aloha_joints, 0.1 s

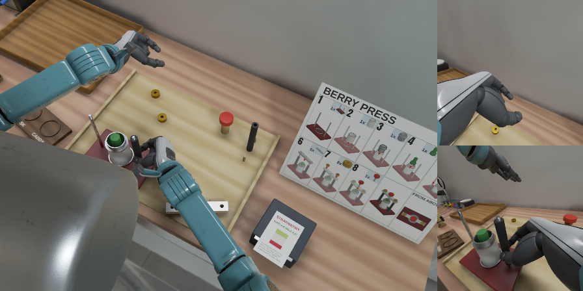R joints 31 1 -67 79 15 -32 76, 398 195 93, -15 73 -66, 98 20 0, 5, tips 16 33 125, 16 61 126, 7 45 62. L joints 31 40 -31 99 16 -52 101, 606 267 225, 54 -54 -65, -71 -70 0, 19, tips 15 -23 124, 15 -71 125, 7 -43 74. Torso joints 448. Camera 50 -179 960, 47 21 -86, 49 -87 5
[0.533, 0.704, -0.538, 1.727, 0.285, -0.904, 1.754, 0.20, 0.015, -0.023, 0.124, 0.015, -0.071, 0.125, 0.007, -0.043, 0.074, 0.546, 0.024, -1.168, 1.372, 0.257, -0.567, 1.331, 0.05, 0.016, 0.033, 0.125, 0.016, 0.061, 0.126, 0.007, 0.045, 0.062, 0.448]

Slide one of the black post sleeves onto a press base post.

[0.533, 0.703, -0.538, 1.726, 0.285, -0.903, 1.754, 0.20, 0.015, -0.023, 0.124, 0.015, -0.071, 0.125, 0.007, -0.043, 0.075, 0.537, 0.014, -1.171, 1.321, 0.252, -0.524, 1.323, 0.00, 0.017, 0.044, 0.121, 0.017, 0.051, 0.122, 0.007, 0.045, 0.062, 0.448]
